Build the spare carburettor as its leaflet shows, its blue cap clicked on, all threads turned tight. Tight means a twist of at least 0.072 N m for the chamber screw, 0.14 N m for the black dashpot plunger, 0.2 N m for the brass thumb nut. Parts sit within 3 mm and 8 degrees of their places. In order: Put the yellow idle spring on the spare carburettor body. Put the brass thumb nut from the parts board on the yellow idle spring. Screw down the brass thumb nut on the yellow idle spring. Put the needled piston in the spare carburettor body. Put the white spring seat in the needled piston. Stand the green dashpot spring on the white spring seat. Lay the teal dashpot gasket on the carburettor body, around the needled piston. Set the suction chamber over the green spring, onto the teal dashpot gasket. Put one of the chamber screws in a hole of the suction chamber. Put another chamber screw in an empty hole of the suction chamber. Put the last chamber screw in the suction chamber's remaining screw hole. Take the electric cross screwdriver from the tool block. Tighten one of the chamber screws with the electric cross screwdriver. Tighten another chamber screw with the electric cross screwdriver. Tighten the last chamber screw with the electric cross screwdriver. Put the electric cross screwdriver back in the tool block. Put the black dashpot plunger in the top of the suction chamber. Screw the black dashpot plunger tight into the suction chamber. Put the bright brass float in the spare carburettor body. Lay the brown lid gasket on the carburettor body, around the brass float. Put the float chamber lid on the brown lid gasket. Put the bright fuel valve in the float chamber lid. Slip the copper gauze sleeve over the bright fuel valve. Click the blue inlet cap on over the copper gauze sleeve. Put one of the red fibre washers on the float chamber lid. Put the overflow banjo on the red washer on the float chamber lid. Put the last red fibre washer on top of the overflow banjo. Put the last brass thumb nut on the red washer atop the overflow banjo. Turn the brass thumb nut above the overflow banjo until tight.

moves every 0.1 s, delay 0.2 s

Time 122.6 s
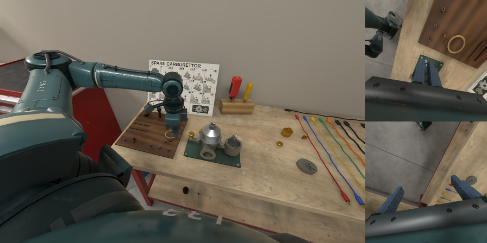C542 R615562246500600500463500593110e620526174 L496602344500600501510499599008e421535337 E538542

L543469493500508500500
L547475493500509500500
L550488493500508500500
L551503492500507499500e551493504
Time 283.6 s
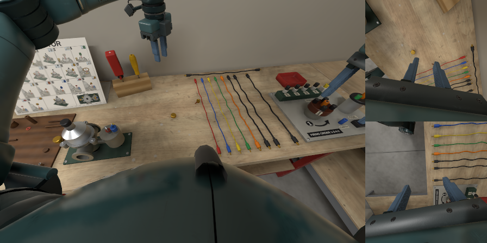C553 R592559303500600500469500595075e633525244 L481570377500600500551500586034e432520320 E508553

B508473475
B507478480
B505484485
B503492492
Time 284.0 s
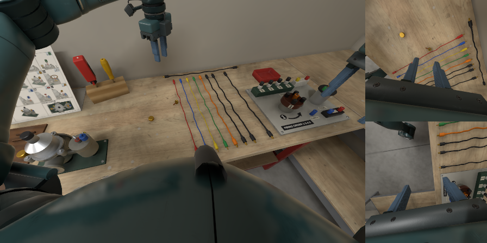C553 R592559303500600500469500595075e632525244 L481570377500600500551500586034e431520320 E508553

L499500500500501500500
hold
hold
hold
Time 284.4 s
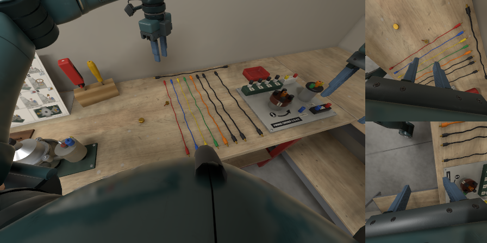C553 R592559303500600500469500595075e632525244 L481570377500600500552500586034e432520320 E508553

hold
hold
hold
L500510500
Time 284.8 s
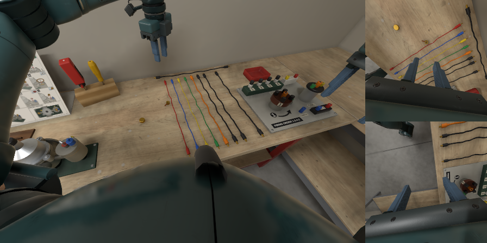C553 R592559303500600500469500595075e633525244 L481570377500600500552500586034e432521320 E508553

L500522500
L500535500
L500544500
L500549500e498521503
L499551500e500521503
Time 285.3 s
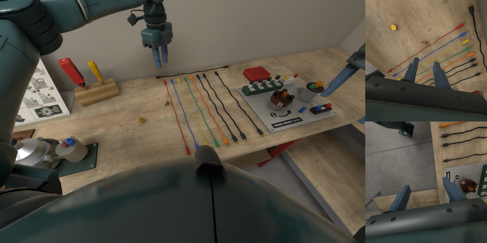C553 R592559303500600500469500595075e633525244 L481579377500600500552500585034e431525321 E508553

L500551500e502522502
L500551500
L500550500
L500547500500499500500
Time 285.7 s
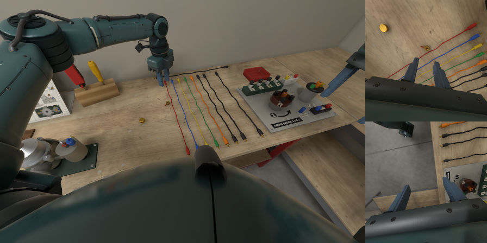C553 R592559303500600500469500595075e633525244 L481601377500600500552500585034e431534322 E508553

L500537500
L500525500
L500512500
L500504500
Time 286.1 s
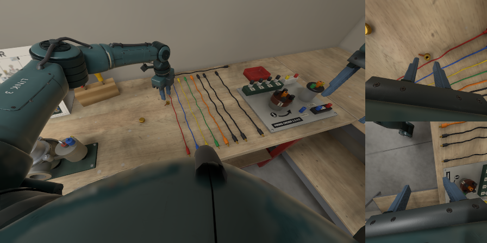C553 R592558303500600500469500595075e633524244 L481621377500600499551501586034e433545322 E508553

hold
hold
L501504501
L503510501
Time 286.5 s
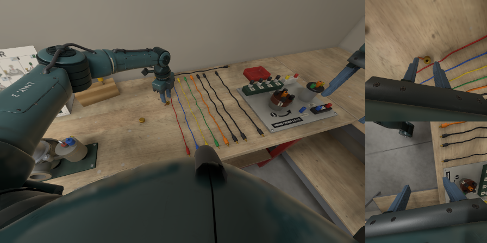C553 R592558303500600500469500595075e633524244 L481624377500600500551500586034e434547322 E508553

L503513501
L501512501
L501507500501500500500
hold
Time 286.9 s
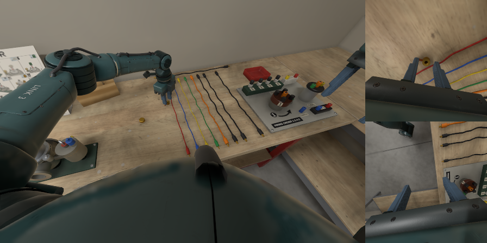C553 R592558303500600500469500595075e633524244 L481628377500600500551500586034e436549322 E508553

hold
L499500501500500500481
hold
L500500500
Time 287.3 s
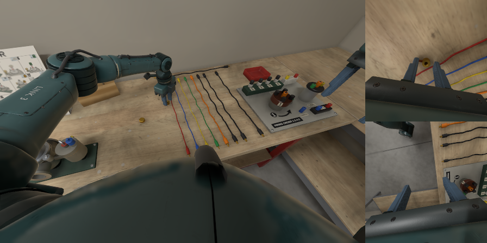C553 R592558303500600500469500595075e633524244 L482629377500600500552500586034e436550322 E508553

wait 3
L500500500500500500496
hold
hold
L500491499e498491501
L499481497500499500500
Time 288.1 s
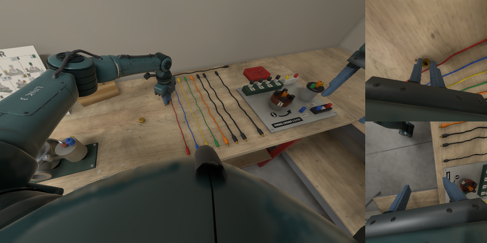C553 R592558303500600500469500595075e633524244 L482629378500600500552500586018e436550322 E508553

L495474491500496500500
L490472483500492500500
L486469475500488499500
Re500500500 L483469468499485499500e461476489
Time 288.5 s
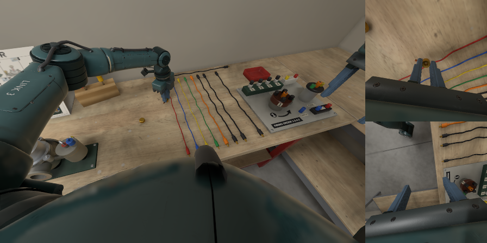C553 R592559303500600500469500595075e633525244 L480622375500600501548499588018e432546322 E508553

L481470465499484500500e463476487
L481471465499484500500
L481470465499484500500
L480470465499484500500
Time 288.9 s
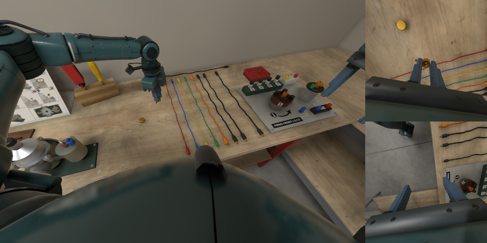C553 R592558303500600500469500595075e633524244 L472608361500600501527499596018e416535317 E508553

L480470465499484500500
L481470465499483500500e471484477
L481470465499483500500
L481471465499484500500
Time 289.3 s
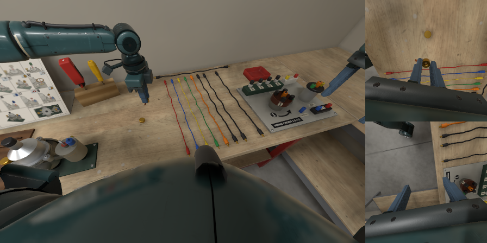C553 R592558303500600500469500595075e633524244 L464595346501600501503499600018e401529309 E508553

L481471465499484499500
L482472467499485500500
L485477474499488500500
L490484482499491500500
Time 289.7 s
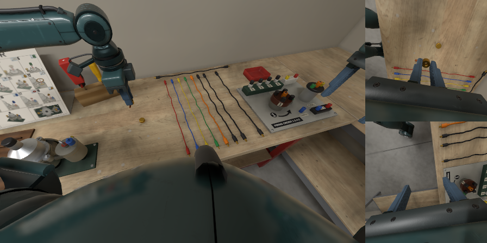C553 R592558303500600500469500595075e633524244 L456582331501600502479499598018e389524297 E508553

L495492491
hold
hold
hold
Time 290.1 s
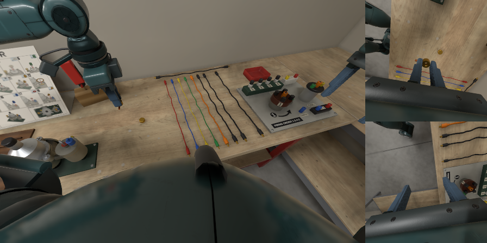C553 R592558303500600500469500595075e633525244 L452576324501600501468499595018e383524291 E508553

hold
B498503500
B494509500
B490515500
B487520501
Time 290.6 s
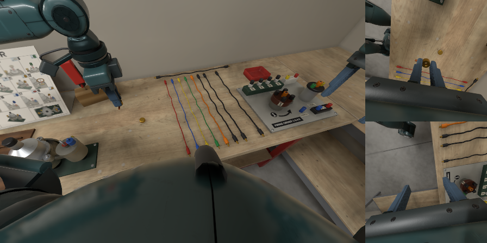C553 R592559303500600500469500595075e633524244 L452576324501600501468499595018e383524291 E508553

B484525501
B482529500
B480532500
B478534501
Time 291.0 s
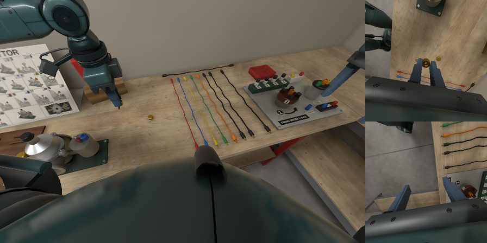C553 R592559303500600500469500595075e634524244 L452576324501600501468499595018e385524292 E508553

B477535501
B477535500
B478534500
B479532501
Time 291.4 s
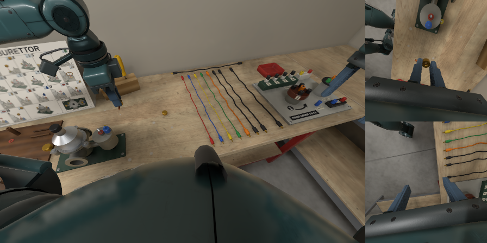C553 R592558303500600500469500595075e635524245 L452576324501600501468499595018e386524292 E508553

B481528501
B484524500
B487520500
B491515501
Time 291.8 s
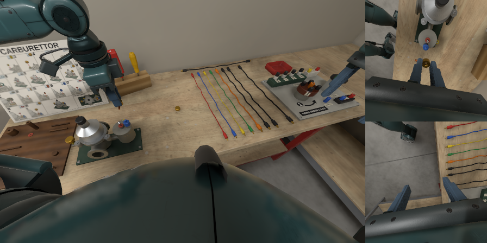C553 R592558303500600500469500595075e634524245 L452576324501600501468499595018e385524292 E508553

B495509501
hold
hold
hold
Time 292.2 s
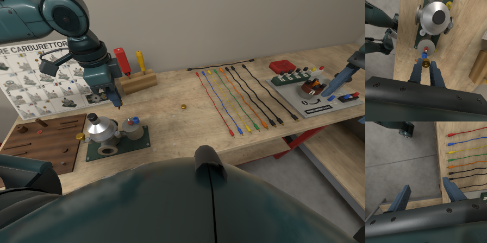C553 R592558303500600500469500595075e633524244 L452576324501600501468499595018e384524291 E508553

hold
hold
hold
L500501500
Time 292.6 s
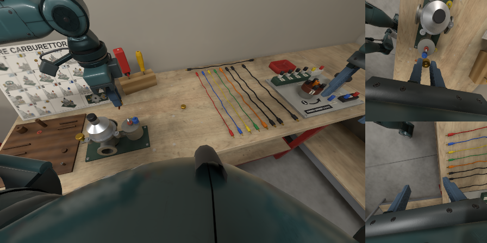C553 R592558303500600500469500595075e633524244 L452576324501600501468499595018e383524291 E508553

L500507500
L500516500
L499526500
L499531500
L499527500
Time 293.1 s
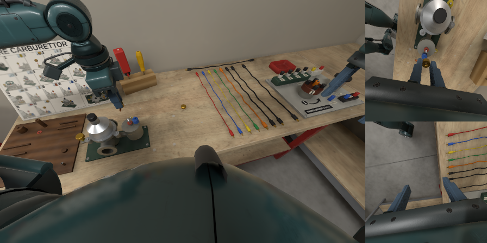C553 R592558303500600500469500595075e633524244 L452580324501600501468500595018e383525291 E508553

L500519500
L500510500
hold
hold
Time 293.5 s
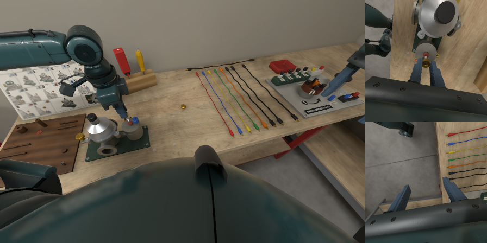C553 R592558303500600500469500595075e633524244 L452591324501600501469500595018e383529292 E508553

hold
L501503501500499500500
L501506501
L501507501500499501500
L500507500
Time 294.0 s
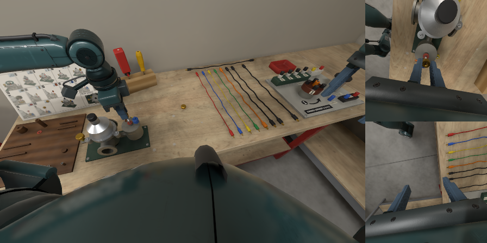C553 R592558303500600500469500595075e633524244 L452592324501600501468499595018e383529292 E508553

L500511500
L500515500
L500514500
L500510500e502500502
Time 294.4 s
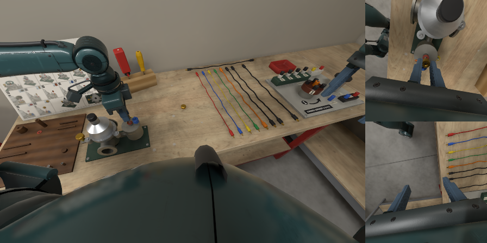C553 R592558303500600500469500595075e633524244 L452596324500600501467499594018e384531293 E508553

L500505500
hold
hold
hold
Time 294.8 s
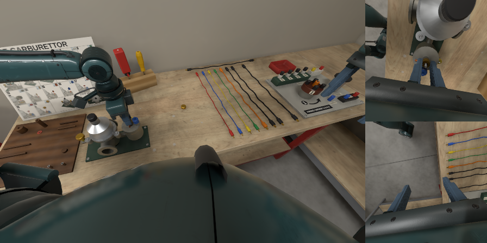C553 R592559303500600500469500595075e633525244 L452601324500600501467499595018e384532294 E508553

L500500500
L500499500
hold
L500499500500500500510
L500500500500500500508
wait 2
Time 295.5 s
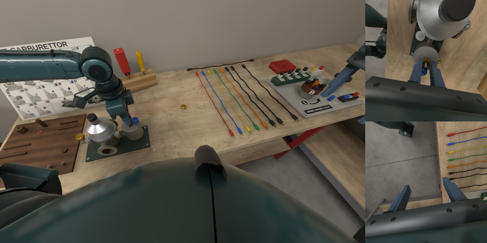C553 R592559303500600500469500595075e633525244 L452601324500600501467499595021e384531294 E508553

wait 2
L500490500
L499479500
L495468500
L489461500500499500507
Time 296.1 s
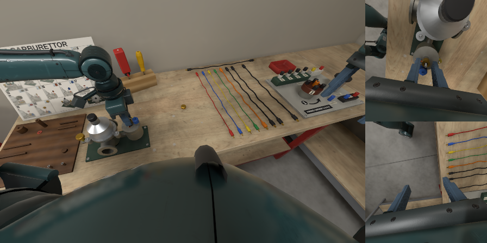C553 R592559303500600500469500595075e633525244 L452599324500600501467499594026e384531293 E508553

L478462500500498500500
L467466501500497500500
L458475503500497500500
L453485503499497500500
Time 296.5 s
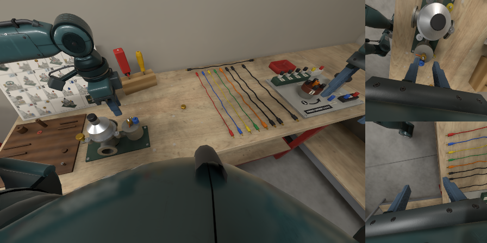C553 R592559303500600500469500595075e632525244 L447584325500600501466499594033e380528288 E508553

L450496503499497500500
L449503503500498501500
L450511503500497501500
L452516503500496501500
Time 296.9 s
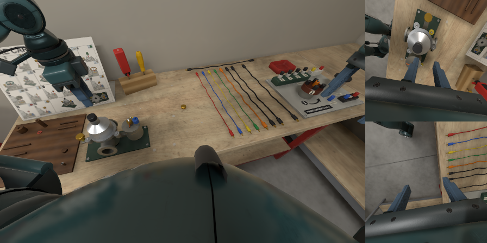C553 R592559303500600500469500595075e633525244 L427576326501600500462500592033e373532274 E508553

L453520503500496501500
L454522503500497500500
L455523503500497500500
L455523503500497501500e499508485
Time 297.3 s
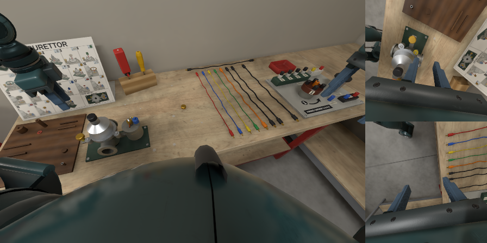C553 R592559303500600500469500595075e633525244 L406583327500600500457500590033e369538262 E508553

L454523503500497501500e500508488
L455522503501497500500e500506490
L455522503501496500500e500503494
L455523503500496501500
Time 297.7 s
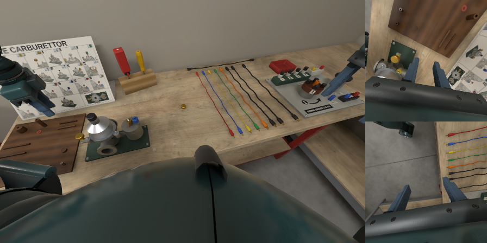C553 R592558303500600500469500595075e633524244 L386592329500600500453500588033e368540255 E508553

L454523502500497501500
L455523502500497501500
L455523503500497500500
L457524504500497500500
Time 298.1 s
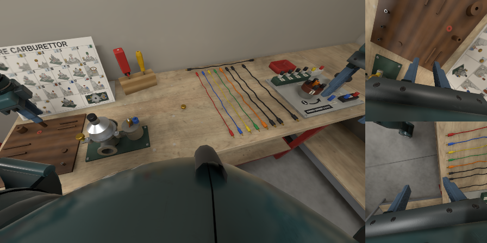C553 R592559303500600500469500595075e633525244 L366603330500600500449500586033e368541255 E508553

L463529503501497501500
L471533502501498501500
L483530502
L494523502500499501500
